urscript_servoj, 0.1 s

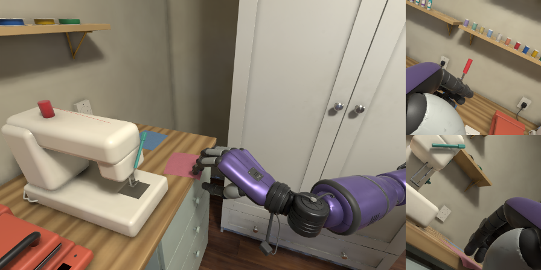R joints 25 33 -42 98 -51 -61 87, 925 -435 6, 75 -30 -59, 54 -22 81, 36, tips 26 51 218, 37 113 219, 7 113 219, -22 114 213, -48 117 191. L joints 43 18 -12 124 20 -92 84, 844 232 378, 51 -66 -54, -80 -60 -3, 168, tips 26 19 216, 37 -182 218, 7 -183 219, -22 -184 213, -49 -181 180. Torso joints 480. Camera 746 96 494, 28 -82 -49, -94 -33 1
servoj([0.4335, 0.5812, -0.7274, 1.7082, -0.8879, -1.0560, 1.5270]) # right
rq_move(200) # right
set_thumb([0.026, 0.051, 0.218]) # right
set_index([0.037, 0.113, 0.219]) # right
set_middle([0.007, 0.113, 0.219]) # right
set_ring([-0.022, 0.114, 0.213]) # right
set_little([-0.048, 0.117, 0.191]) # right
servoj([0.7546, 0.3178, -0.2121, 2.1642, 0.3518, -1.6064, 1.4591]) # left
rq_move(0) # left
set_thumb([0.026, 0.019, 0.216]) # left
set_index([0.037, -0.182, 0.218]) # left
set_middle([0.007, -0.183, 0.219]) # left
set_ring([-0.022, -0.184, 0.213]) # left
set_little([-0.049, -0.181, 0.180]) # left
set_torso([0.480])

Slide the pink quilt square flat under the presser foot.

servoj([0.4480, 0.5660, -0.7274, 1.6660, -0.9015, -1.0329, 1.5456]) # right
rq_move(201) # right
set_thumb([0.027, 0.051, 0.218]) # right
servoj([0.7533, 0.3177, -0.2119, 2.1647, 0.3514, -1.6048, 1.4591]) # left
